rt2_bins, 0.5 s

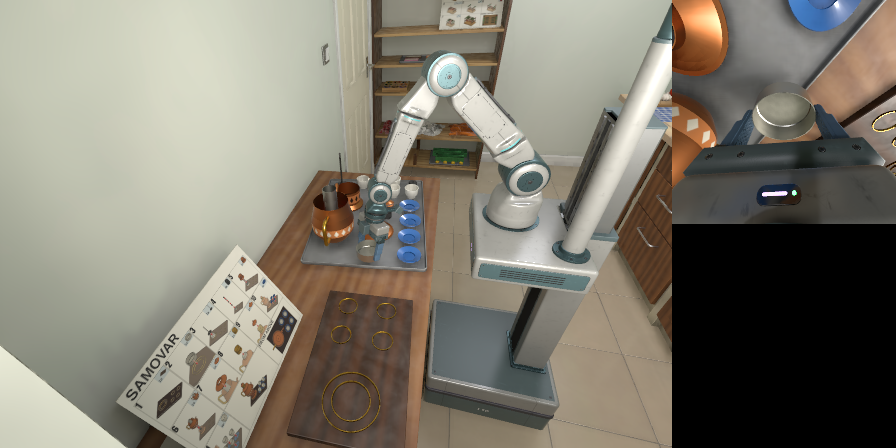R 492 151 70, 14 14 -98, -71 70 0, 84. Camera 304 965 827, 27 -75 -61, -96 -28 -8

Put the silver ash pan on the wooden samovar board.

0 117 220 134 129 128 141 83
